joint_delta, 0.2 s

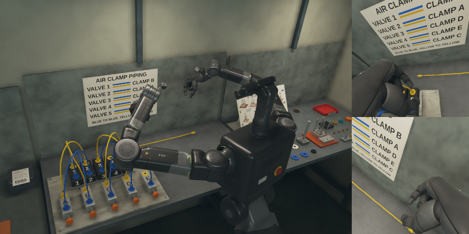R joints 104 37 -80 88 79 -73 57, 571 -116 337, -1 27 -96, 100 3 0, 13, tips 15 27 124, 15 66 125, 6 44 74, -10 40 66, -22 39 60. L joints 102 57 -75 109 76 -84 69, 497 228 337, 6 -25 -97, -97 -22 0, 13, tips 15 -27 124, 15 -67 125, 7 -43 74, -10 -41 66, -22 -39 59. Torso joints 335. Base. Camera -577 905 1110, 66 -54 -52, -61 -79 5

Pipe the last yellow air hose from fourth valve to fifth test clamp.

R504495492500489490502501t500500500i500500500m500500500r500500500l500500500 L499489494488492497486499t500500500i500500500m500500500l500500500 B500500500
